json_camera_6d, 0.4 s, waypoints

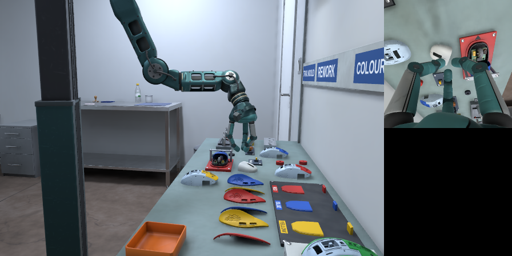R 179 68 1125, 1 99 15, -62 -12 78, 16, tips 0 -15 152, 15 8 153, -15 9 153. Base. Camera 325, 0 -99 -15
{"arm": {"position": [0.179, 0.068, 1.125], "rotation": [-0.786, 0.098, -0.611, -0.618, -0.116, 0.777], "gripper": 0.016, "thumb": [0.000, -0.015, 0.152], "index": [0.015, 0.008, 0.153], "middle": [-0.015, 0.009, 0.153]}, "base": [0.000, 0.000, 0.000]}

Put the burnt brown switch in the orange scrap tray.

{"arm": {"position": [0.089, 0.069, 1.158], "rotation": [-0.978, 0.032, -0.204, -0.207, -0.151, 0.967], "gripper": 0.012, "thumb": [0.000, -0.014, 0.152], "index": [0.012, 0.007, 0.153], "middle": [-0.013, 0.007, 0.153]}, "base": [0.000, 0.000, 0.000]}
